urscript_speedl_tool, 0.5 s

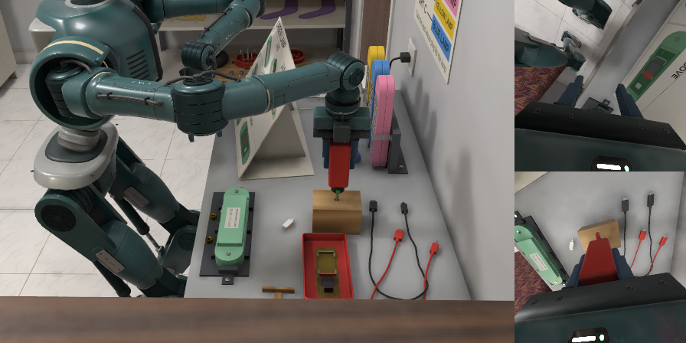R 148 687 996, 0 100 1, 100 0 -10, 42. L -156 749 1227, -1 100 0, 95 1 30, 60. Base. Camera 1638, -2 58 82, 100 3 0

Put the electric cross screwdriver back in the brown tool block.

speedl(in_tool([0.000, -0.001, 0.003, 0.00, 0.00, 0.00]), a=5) # right
rq_move(102) # right
speedl(in_tool([0.000, 0.000, 0.000, 0.00, 0.00, 0.00]), a=5) # left
rq_move(116) # left
set_base([0.000, 0.000, 0.000])
